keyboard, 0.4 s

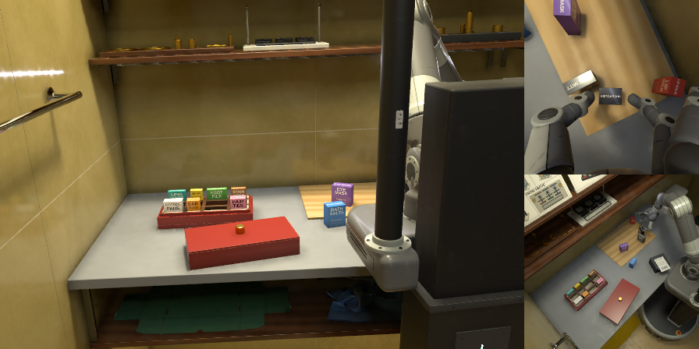R 481 489 1503, -36 91 20, 44 -3 90, 58, tips 0 -42 176, 30 125 157, 0 39 179, -30 124 157. Camera 606, -1 31 95, 100 4 0

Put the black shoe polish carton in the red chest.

> a1 f5 w1
